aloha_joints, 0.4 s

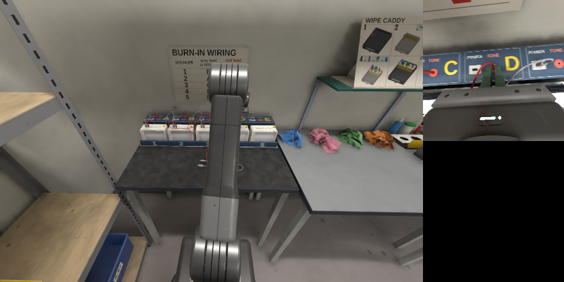R joints 4 46 64 7 33 -10, 787 -98 137, 62 2 -79, 4 -100 0, 6. Torso joints 368. Base. Head 3 38. Camera -82 4 623, 79 4 -62, 5 -100 0
[0.064, 0.795, 1.109, 0.116, 0.574, -0.178, 0.06, 0.368, 0.000, 0.000, 0.000, 0.052, 0.662]

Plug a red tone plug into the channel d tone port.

[0.064, 0.812, 1.118, 0.119, 0.553, -0.182, 0.00, 0.368, 0.000, 0.000, 0.000, 0.052, 0.662]
